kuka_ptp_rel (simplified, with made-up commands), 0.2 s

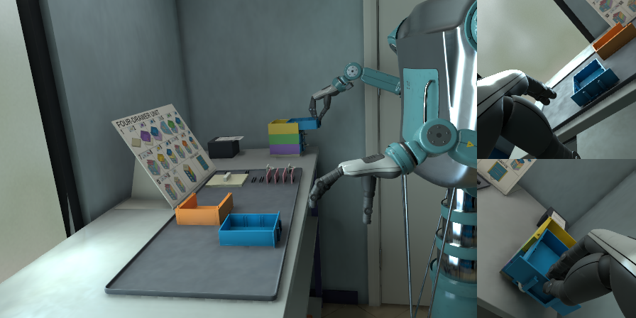R joints -35 33 63 122 59 -65 -3, 285 -581 949, 18 -7 -98, 93 -33 19, 0, tips 16 41 124, 21 52 126, 6 53 125. L joints -22 20 -5 141 -7 -51 24, 388 243 883, 42 0 -91, -91 0 -42, 96, tips 15 12 123, 21 -106 124, 4 -106 125. Torso joints 317. Base. Camera 549 985 1184, 4 -97 -23, -100 -2 -9

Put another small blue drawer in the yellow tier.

R: PTP_REL {A1 2.27, A2 2.39, A3 -2.97, A4 -2.86, A5 -1.65, A6 0.95, A7 0.85}
L: PTP_REL {A1 0.05, A2 -0.01, A3 -0.02, A4 -0.03, A5 0.00, A6 -0.03, A7 -0.01}
